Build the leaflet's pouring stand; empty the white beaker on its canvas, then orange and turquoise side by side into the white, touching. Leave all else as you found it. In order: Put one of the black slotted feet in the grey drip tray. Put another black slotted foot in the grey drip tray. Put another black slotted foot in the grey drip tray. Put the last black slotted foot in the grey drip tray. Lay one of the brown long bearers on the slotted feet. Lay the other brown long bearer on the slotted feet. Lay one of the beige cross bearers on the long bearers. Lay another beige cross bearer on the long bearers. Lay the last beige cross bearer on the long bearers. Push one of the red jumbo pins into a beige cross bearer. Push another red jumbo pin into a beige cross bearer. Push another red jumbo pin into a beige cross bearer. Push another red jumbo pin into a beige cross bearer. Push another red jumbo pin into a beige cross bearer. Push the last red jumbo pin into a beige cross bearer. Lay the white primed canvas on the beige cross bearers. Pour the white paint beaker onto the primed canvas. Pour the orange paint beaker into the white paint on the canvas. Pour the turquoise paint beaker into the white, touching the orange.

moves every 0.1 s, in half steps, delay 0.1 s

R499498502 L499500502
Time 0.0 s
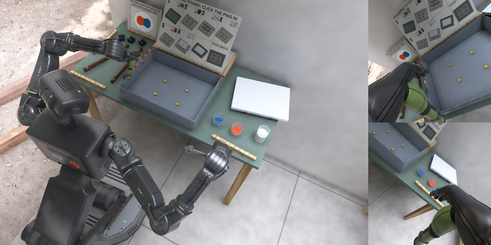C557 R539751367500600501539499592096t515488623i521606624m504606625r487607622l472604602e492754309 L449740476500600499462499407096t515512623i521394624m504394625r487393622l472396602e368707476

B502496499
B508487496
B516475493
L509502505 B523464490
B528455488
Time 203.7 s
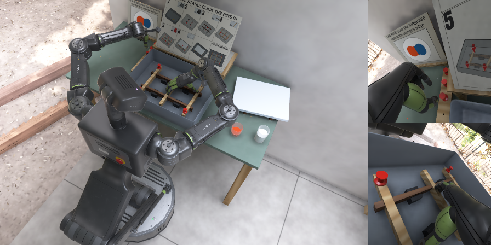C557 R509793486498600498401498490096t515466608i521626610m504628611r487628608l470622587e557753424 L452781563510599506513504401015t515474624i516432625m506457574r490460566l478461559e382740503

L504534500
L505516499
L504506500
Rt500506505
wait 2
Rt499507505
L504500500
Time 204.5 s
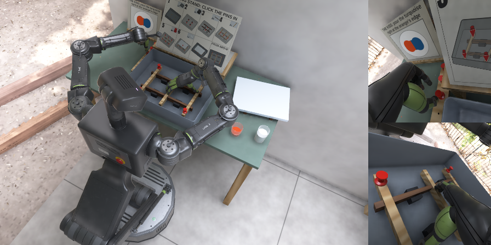C557 R509793486498600498401498489096t515466609i521626610m504628611r487628608l470622587e557753424 L452786563509599507514505401015t515474624i516432625m506457574r490460566l478461559e383742504

L505500499
L505500499
Rt499508505
hold
hold
Rm500474510 L502512501
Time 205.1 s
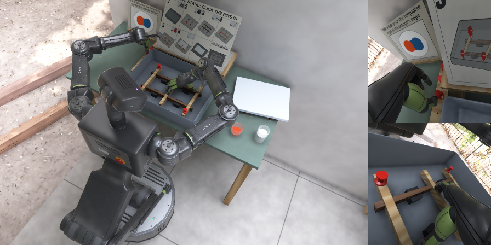C557 R509793486498600498401498489096t515466609i521626610m504628611r487628608l470622587e557753424 L453786563509599507514505401015t515474624i516432625m506457574r490460566l478461559e383742504

L503524502e498502499
Re497500505 L503536502
L503538502
L502534501
L500528500
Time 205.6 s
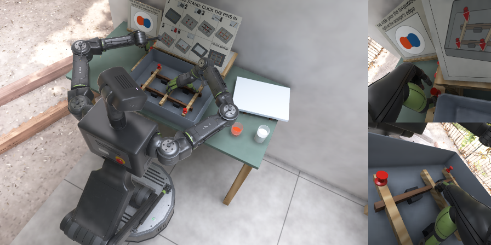C557 R509793486498600498401498489096t515466609i521626610m504628611r487628608l470622587e557753424 L453793563509599506514505401015t515474624i516432625m506457574r490460566l478461559e383744504

L502514501
hold
hold
Lt500496500i499503500
Rm500473509
Lt500496500i500504500
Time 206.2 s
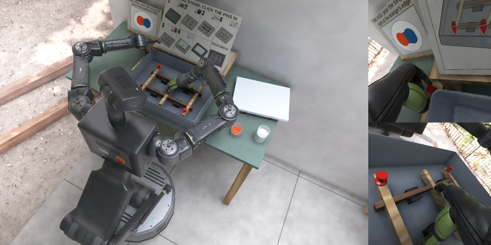C557 R509793486499600498401498489096t515466609i521626610m504628611r487628608l470622587e557753424 L453796563509599507515505401013t515473624i515433625m506457574r490460566l478461559e383745504

Rt500507504 Lt500496500i500504500
Li500504500
Rt500506504 Lt500497500i500504500
Lt500497500i501504500
Rm499473509 Lt500497500i501504500
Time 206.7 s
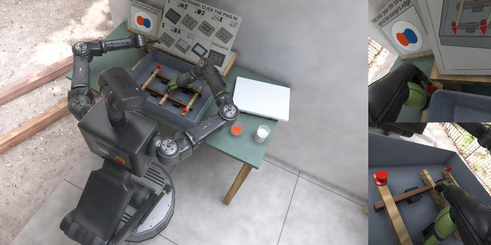C557 R509793486498600498401498489096t515467608i521626610m504628611r487628608l470622587e557753424 L453796563509599507515505401004t515467624i515439625m506457574r490460566l478461559e383745504

Lt500497500i501504500
Rt499505503 Lt500496500i500503500
Lt500499499i500502499
Rt499504503 Lt500495498i500506498m500500498r500500498l501500498
L502498501i501506498m500500497r500500497
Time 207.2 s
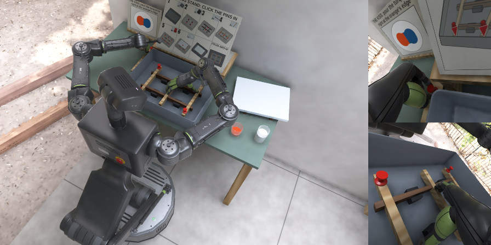C557 R509793486498600498401498489096t515466608i521626610m504627611r487628608l470622587e557753424 L453796563509599507515505401002t515466624i516441625m506457574r490460565l478461559e383745504

Rt499504503 L502486501m500500497l501500497
L502470501500502500500t501495499m500500497r500500497
L502448501500508500500m500500497r500500497l500500498
L502430501500516500500m500500497l500499498
L503414499500522500500
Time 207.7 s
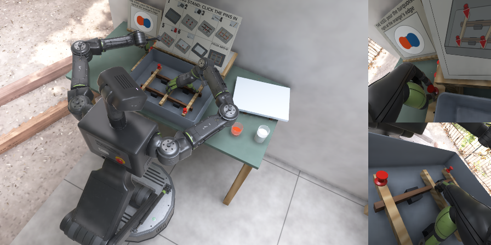C557 R509793486498600498401498489096t515466608i521626610m504627611r487628608l470622587e557753424 L453785563510599506508505400001t515465624i516442625m506456569r490460561l479460555e381742504

L504406498500528500500m500500497r499499499l500499499
L509412484500530500500
Rt499504503 L514430469500530500500
Rm500474509 L521454452499530502500e485478489
L529476438499528502500
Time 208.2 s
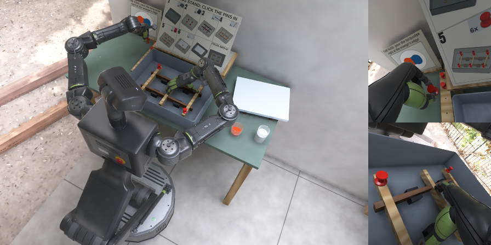C557 R509793486498600498401498489096t515466608i521626610m504627611r487628608l470622587e557753424 L455766558512599504484506401001t515465624i516442625m507456566r490459560l478459554e377735501

L545490427500528500500
L560498421498530499500
L574502425497532501500
Rt500505504 L583502430499532502500e538490506
L586500437500532500500e545488506
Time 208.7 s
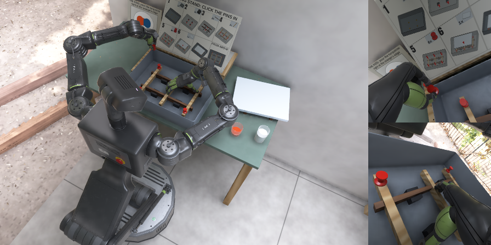C557 R509793486498600498401498489096t515466608i521626610m504627611r487628608l470622587e557753424 L469764538512599500458505410001t515465624i516442625m507456566r490459560l478459554e382733502

Rm500474510 L588500440500532500500
L591504444498532499500
L591506444498530499500
L586514448500530500500
L577520452500532500500e556506500
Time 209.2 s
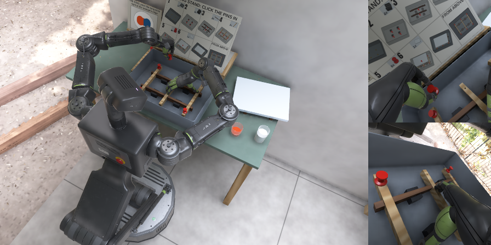C557 R509793486498600498401498489096t515466608i521626610m504627611r487628608l470622587e557753424 L492765522512599497433505426001t515465624i516442625m507456566r490459560l478459554e398734503

L557528466500528500500
L534536481500522500500
Rt499506504 L516546493498518499500
L504552500498514499500
L501546503501510498500
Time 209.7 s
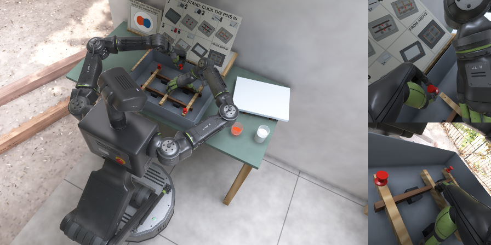C557 R509793486498600498401498489096t515466608i521626610m504628611r487628608l470622587e557753424 L503774515510599494418505442001t515465624i516442625m507456566r490459560l478459554e403740504

L501534503
L502520501500502500500
hold
hold
Rt500506504
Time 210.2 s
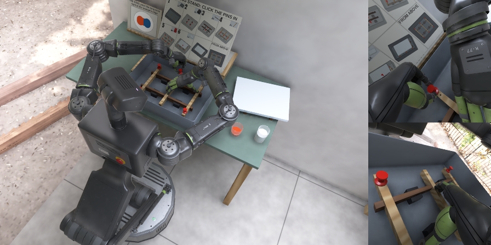C557 R509793486498600498401498489096t515466608i521626610m504628611r487628608l470622587e557753424 L503780516511599494417506445001t515465624i516442625m507456566r490459560l478459554e402743505

hold
Rm500473509
L501500503
hold
hold
Rt500505504
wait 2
L502512501499500502500
L503522499498500503500
Rt500506504 L504524498
L504522498499500502500
L503518499
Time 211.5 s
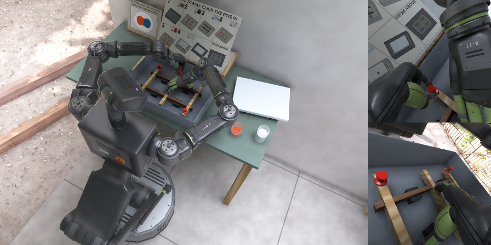C557 R509793486498600498401498489096t515466608i521626610m504627611r487628608l470622587e557753424 L503784515509599493417504445001t515465624i516442625m507456566r490459560l478459554e403744505

L502514501
L502510501e500498500
L502510501
hold
L501506503499500502500
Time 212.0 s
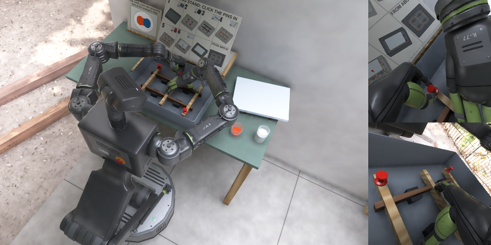C557 R509793486498600498401498489096t515466608i521626610m504627611r487628608l470622587e557753424 L503787515509599493416504445001t515465624i516442625m507456566r490459560l478459554e403745505

hold
L502506501
Lt500493498i501506498r500499499
L502512501t500488496i501512496l500500499
L503518499t501484494i503516494m500499499r500499498l500499498
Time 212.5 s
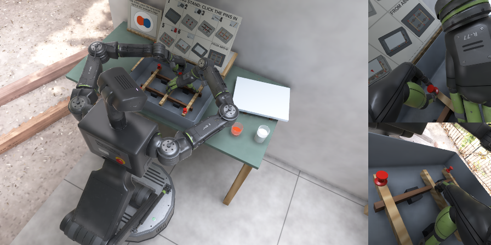C557 R509793486498600498401498489096t515466608i521626610m504627611r487628608l470622587e557753424 L503787515509599493416504445001t515465624i516442625m507456566r490459559l478459554e403745505

L502522501i503516494m500499498r500499498
L502522501m500499498r500499498l500499498
L500526500m500500498
L502528501r500499499
Rm501474509 L502530501
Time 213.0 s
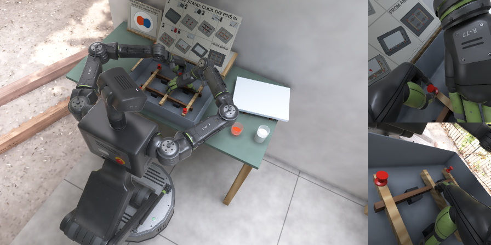C557 R509793486498600498401498489096t515466608i521626610m504627611r487628608l470622587e557753424 L503788515510599494416504445000t514463623i517443625m507455564r490458557l478458551e403746505

L502526501
L502528501
L502530501
Rm501475510 L502532501
hold
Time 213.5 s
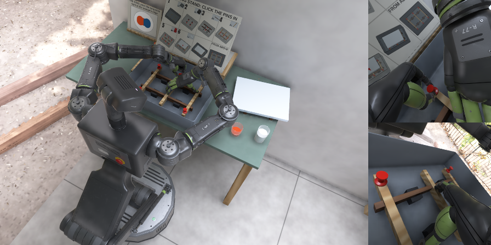C557 R509793486498600498401498490096t514466608i521626610m504627611r487628608l470622587e557753424 L503789515510599494417505445000t514463623i517443625m507455563r490457556l478458551e402746505

hold
R512526500 L502524501t501493498i500508497
R512514500 L502516501t500499500i500501500
R510502499 L502508501t500502500i500498500
R510490499 L502502501
R508474498497502489500t500499500m500479506e495472504 L500500500t501502500i500496500
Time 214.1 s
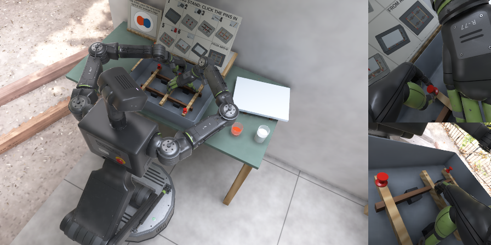C557 R510791486500600497401500489096t515471612i521626610m505615617r487628608l470622587e557752425 L503789515509599493416503445002t514466623i517442625m507455563r490457556l478458551e403746505

R504458498498506492500t500496498m500486503e496468502 L500496500t501505500i500492500m500500501r500500501l500500501
R499442497500512496500m500510497e499464497 L499482497t501511501i499489501m500500502r500502503l501502503
R498434496500520496500t500497498m500520494e502466492 L499464495t501513501m500502507r500501503l501503504
R499428497499528497500i500500501m500519494e505462484 L498444496502498501500t501507501i499495500m500502508r500502506l500501504
R498420499501534498500m500511495e505456480 L498430499t500501501m500500507r500500504l500500503
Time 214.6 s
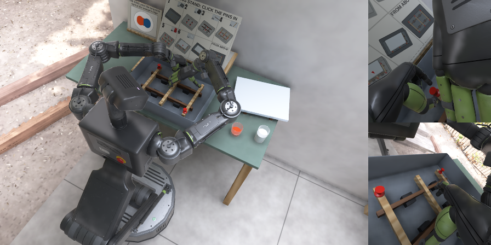C557 R511776486503600496400503504096t515467610i521626610m504620615r487628608l470622587e558742423 L503783515508599493417503445019t515478624i516430626m507457570r490459560l478461555e403742505

R499416497500536500500m500507496e503456479 L497432498502498501500r500500503l500500503
R500416496500538500500e503458479 L491438504503496499500i499500500m500499502r500500502
R503424490500538500500e504460477 L472448516504494500500r500500502
R503430483500536500500e508462467 L451456529503494502500l501500501
R505442473498536499500 L427466541503494502500r500500501l501500501
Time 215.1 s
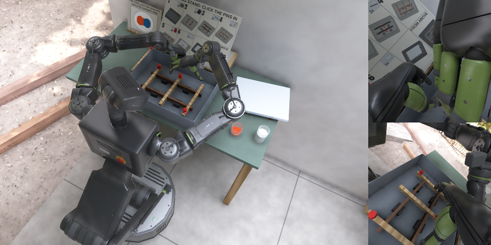C557 R511756484501600495407503538096t515467610i521626610m504627611r487628608l470622587e559731415 L498768519507600496419504442019t515477625i515429625m507456574r490459565l478461558e400735503

R507454460498536499500 L412474551503494502500r500501501
R510476448500536500500 L408482555503492502500l500500501
R513496443500534500500 L407488557503492502500e430502494
R512520447500534500500 L408490555503494502500
R509538457500536500500 L408492555503494502500
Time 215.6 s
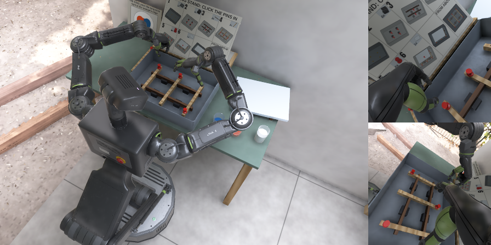C557 R514753470499600495427503568096t515467610i521626610m504627611r487628608l470622587e566729398 L471763535506600500423505436019t515477625i515430625m507456574r490460566l478461560e381736502

R505546473498532499500 L407498557503494502500
R502546485498526499500 L409498556503494502500
R500538493500520500500 L418498549503494502500e457504486
R500526496500512500500e504504486 L433498539503496502500
R499512497500506500500 L451496529503496502500
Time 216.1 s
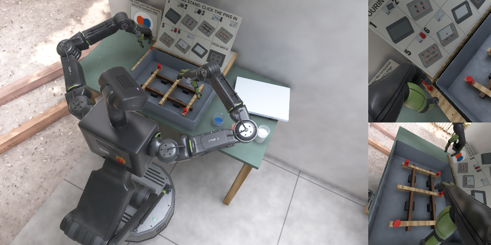C557 R515762468498600494441504581096t515467610i521626610m504627611r487628608l470622587e569732390 L451763547505600503426505433019t515477625i515430625m507456574r490460566l478461560e367739499

L468498519
L483500509
hold
hold
hold
hold
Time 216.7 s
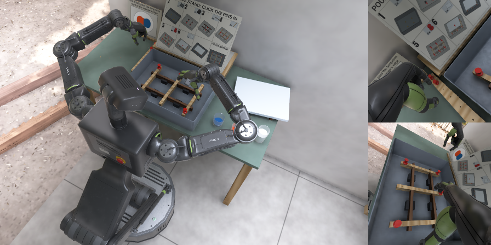C557 R515763468498600494442504581096t515467610i521626610m504627611r487628608l470622587e569732389 L447763550504600504427505432019t515477625i515429625m507456574r490460566l478461560e365740498

hold
L499496495
hold
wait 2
B502500500
B511500501
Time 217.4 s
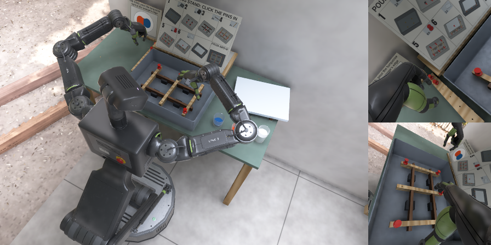C557 R515763468498600494442504581096t515467610i521626610m504627611r487628608l470622587e569732390 L447763550504600504427505432019t515477625i515430625m507456574r490460566l478461560e364740498

L501498498 B522500501
B525500501
L505504507 B517500501
hold
hold
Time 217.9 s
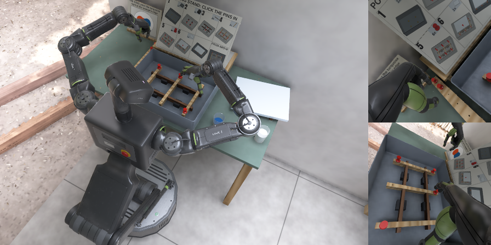C557 R520764478498600494442504581096t515467610i521626610m504627611r487628608l470622587e573732398 L451764559503600503427505432019t515477625i515430625m507456574r490460566l478461560e368740506

hold
hold
hold
hold
hold
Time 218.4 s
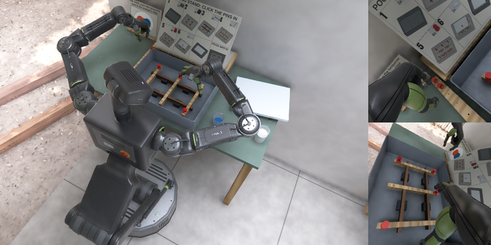C557 R519763476498600494442504581096t515467610i521626610m504627611r487628608l470622587e573732398 L450763557504600504427505432019t515477625i515430625m507456574r490460566l478461560e368740505

hold
hold
hold
B497505500
B491516499
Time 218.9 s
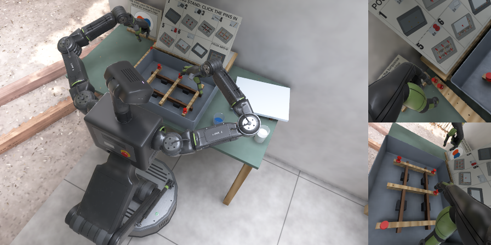C557 R519763476498600494442504581096t515467610i521626610m504627611r487628608l470622587e572732398 L450762557504600504427505432019t515477625i515430625m507456574r490460566l478461560e367739505

B483527498
B480532498
B483527499
B492514500
hold
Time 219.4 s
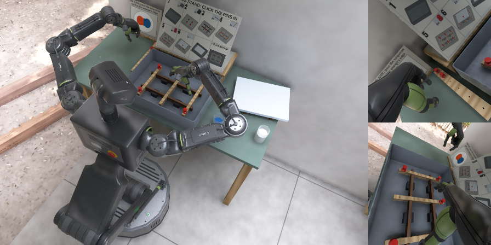C557 R501762474499600495442504581096t515467610i521626610m504627611r487628608l470622587e557732396 L433762556505600504427506432019t515477625i515430625m507456574r490460566l478461560e352740504

hold
hold
hold
hold
hold
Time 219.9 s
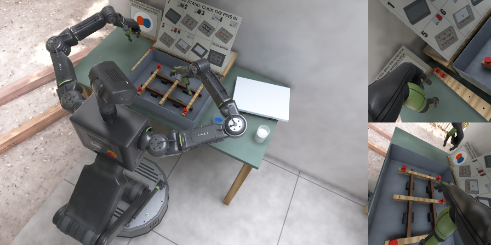C557 R504763474498600494442504581096t515467610i521626610m504627611r487628608l470622587e558732396 L436763556504600504427505432019t515477625i515430625m507456574r490460566l478461560e353739504

hold
hold
hold
R505500507502502497500 L508498507t500498499i500502500
R509502517507502492500 L518498517498502499500t501493499i501504500
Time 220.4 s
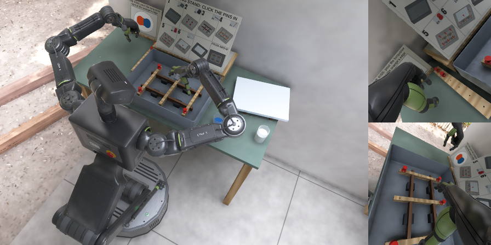C557 R504763475499600495442504582096t515467610i521626610m504627611r487628608l470622587e557732396 L436762557504600504427505432018t515476625i515430625m507456574r490460566l478461560e354739505

R514514524511504485500 L533498531496502495500t500498500i501500500
R515530525514504480500 L546500543494502494500t501493499i501506499r500500499l501500499
R513550521517506475500 L558500555494504494500t499502500i499500500r500500501l501500500
R509564517518508473500 L564504561494504494500t500503500r500500501
R502566508517506475500 L563510562492504493500
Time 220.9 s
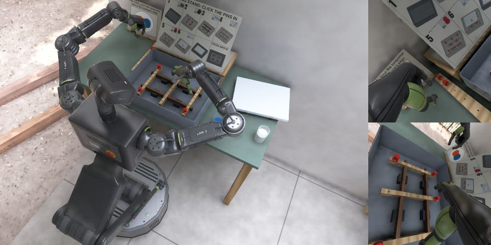C557 R508773482518598507447504585096t515467610i521626610m504627611r487628608l470622587e557733398 L449763570508600498425505434013t515473624i515433625m507456574r490460566l479461559e372740510

R499558502515504479500e501504503 L561514561493504491500
R498544499511504485500 L551520551495502493500
R499528497508502491500 L540524539496502495500
R498518496504502493500 L528532528496502495500
L517544515496502495500
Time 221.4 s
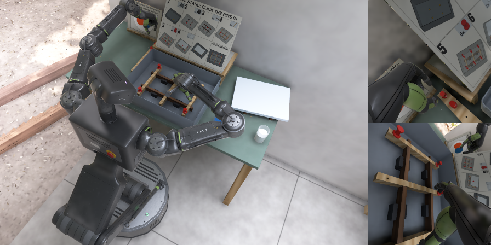C557 R509784483531594515450503587096t515467610i521626610m504627611r487628608l470622587e558735399 L462770582514599491423505436016t515475624i515432625m507456574r490460566l479461560e399741510

R498500499 L503554506496502495500
R498498499 L498558503496502495500
L497554501498502496500
L498542499
L498524499498500499500
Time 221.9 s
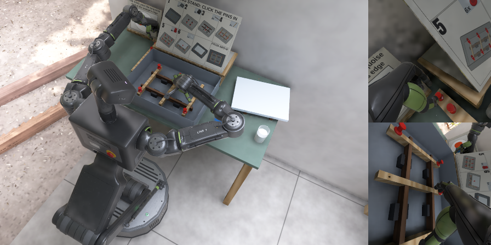C557 R509785483531594515450503587096t515467610i521626610m504627611r487628608l470622587e558735399 L463784584517598488422506438016t515475624i515432625m507456574r490460566l479461560e400749511

L498510496
hold
R498498499
hold
hold
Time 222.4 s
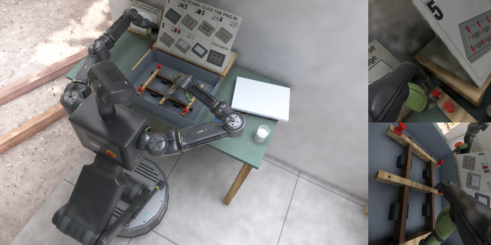C557 R509785483531594515450503587096t515467610i521626610m504627611r487628608l470622587e558735399 L463786584517598487422505437016t515475624i515432625m507456574r490460566l479461560e400750511

hold
R498498499 L499496497
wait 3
L500508500
L499520502
R498498499 L501530503
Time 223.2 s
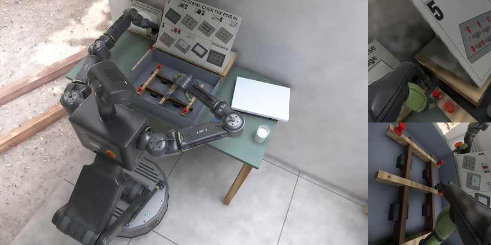C557 R509785483531594515450503587096t515467610i521626610m504627611r487628608l470622587e558735399 L463788584517598487422505437016t515475624i515432625m507456574r490460566l479461560e401751511

L501534503
L500530500
L497522498
L497512498
hold
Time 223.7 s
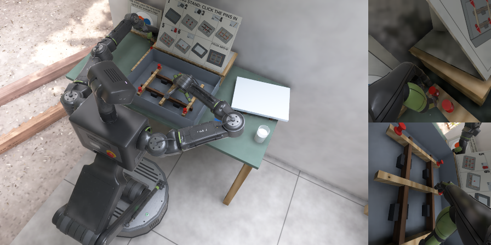C557 R509785483531594515450503587096t515467610i521626610m504627611r487628608l470622587e558735400 L463795585517598487422505437016t515475624i515432625m507456574r490460566l479461560e402754511

hold
Lt500495500i500505500
hold
Li501505500
Lt500496500i501505500
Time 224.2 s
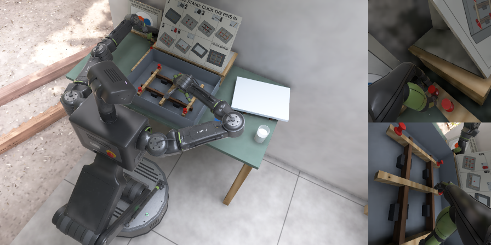C557 R509785483531594515450503587096t515467610i521626610m504627611r487628608l470622587e558735399 L463795585517598487422505437010t515471624i515436625m507456574r490460566l479461560e403754511

Li501505500
Lt499496500i500505500
Lt499496500i500505500
Lt500496500i500505500
Lt500499499i500502499
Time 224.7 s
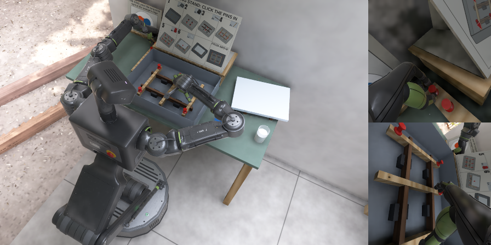C557 R509785483531594515450503587096t515467610i521626610m504627611r487628608l470622587e558735399 L463795585517598487422505437002t515467625i516442626m507456574r490460566l479461560e403754511

Lt501496498i501504498m500500498r500500498l500500498
L498494496m500500497r500500497
L498482496t501494499i501505499m500500497r500500497l500500497
L498466496m500500497r500500497
L500444496500498500500l500499498
